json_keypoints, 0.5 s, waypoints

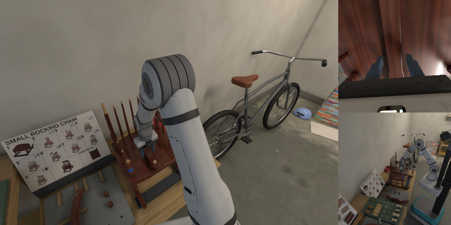R 505 147 232, 0 0 -100, 40 -92 0, 52. Base. Camera 7 133 907, 75 -16 -64, -20 -98 0
{"arm": {"points": [505.3, 146.1, 351.5, 491.2, 179.6, 231.6, 519.7, 113.5, 231.4]}, "base": [0.0, 0.0, 0.000]}

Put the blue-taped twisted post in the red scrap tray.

{"arm": {"points": [517.8, 143.7, 403.2, 488.1, 185.0, 290.2, 495.5, 123.9, 282.9]}, "base": [-0.1, 0.0, 0.000]}
